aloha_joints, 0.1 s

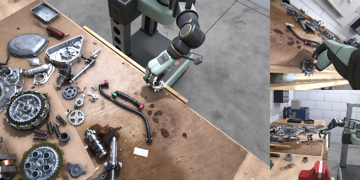R joints 49 101 59 61 -39 -79 63, 345 -521 841, -5 -12 -99, -37 -92 13, 21, tips 15 29 124, 24 65 126, 6 64 125, -10 40 66. Torso joints 423. Camera 541 -900 1535, -29 37 -88, 75 66 3
[0.863, 1.754, 0.059, 0.061, -0.685, -1.382, 1.092, 0.22, 0.015, 0.029, 0.124, 0.024, 0.065, 0.126, 0.006, 0.064, 0.125, -0.010, 0.040, 0.066, 0.423]

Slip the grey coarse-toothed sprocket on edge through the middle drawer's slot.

[0.792, 1.735, 0.047, 0.049, -0.821, -1.350, 1.151, 0.27, 0.015, 0.026, 0.124, 0.024, 0.067, 0.126, 0.006, 0.067, 0.125, -0.010, 0.040, 0.066, 0.423]
